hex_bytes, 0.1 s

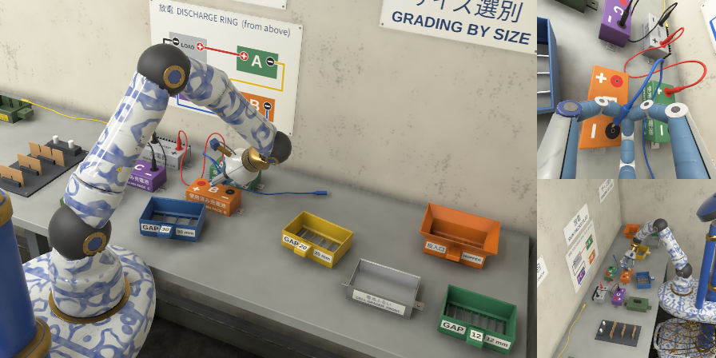R -74 764 1187, -50 69 53, 68 -7 73, 7, tips 0 -16 132, 7 6 130, -7 6 131. Base. Camera 1690, 3 54 84, 100 -6 0

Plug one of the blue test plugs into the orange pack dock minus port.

7E680E807800800800FFF80080A7F280280980D7FD7FC80D800800800
